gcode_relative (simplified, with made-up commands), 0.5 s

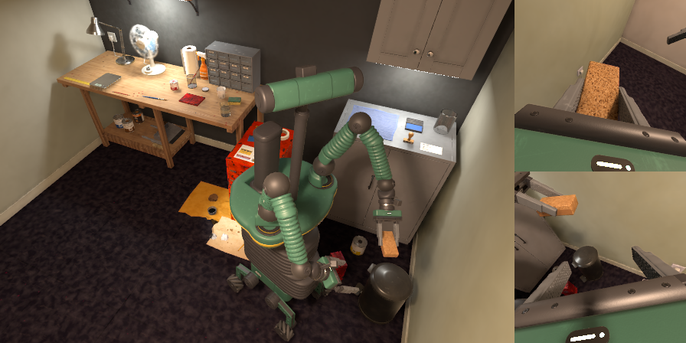R 463 -168 1021, 44 69 -57, 85 -53 0, 110. L 501 89 1015, 55 -61 -57, -74 -67 0, 57. Base. Camera 651 -881 2227, -50 51 -70, 71 70 0

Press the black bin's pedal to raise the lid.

T1 G91 G1 X-0.2 Y0.0 Z-44.1
T2 G91 G1 X-0.2 Y0.0 Z-44.1 A0.0 B0.0 C0.0 S47.2
